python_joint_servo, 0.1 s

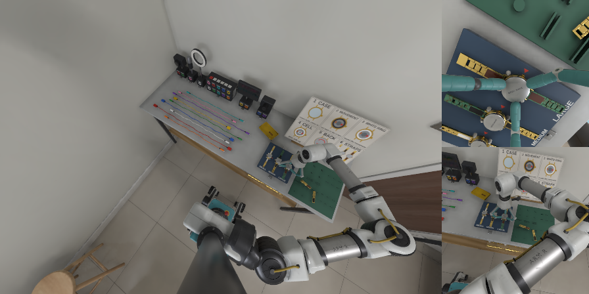R joints 113 54 -118 99 -83 74 45, 539 -246 4, 0 0 -100, -100 6 0, 34, tips 0 -22 167, 21 12 167, -21 12 167. Torso joints 254. Base. Camera 135 19 952, 31 18 -93, 49 -87 -1
arm.servo_j([1.972, 0.935, -2.064, 1.721, -1.451, 1.284, 0.785])
arm.gripper.move(0.034)
arm.move_thumb(0.000, -0.022, 0.167)
arm.move_index(0.021, 0.012, 0.167)
arm.move_middle(-0.021, 0.012, 0.167)
torso.move(0.254)
base.move(0.000, 0.000, 0.000)

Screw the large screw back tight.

arm.servo_j([1.976, 0.930, -2.081, 1.716, -1.445, 1.273, 1.454])
arm.gripper.move(0.019)
arm.move_thumb(0.000, -0.019, 0.166)
arm.move_index(0.015, 0.011, 0.164)
arm.move_middle(-0.015, 0.009, 0.164)
torso.move(0.255)
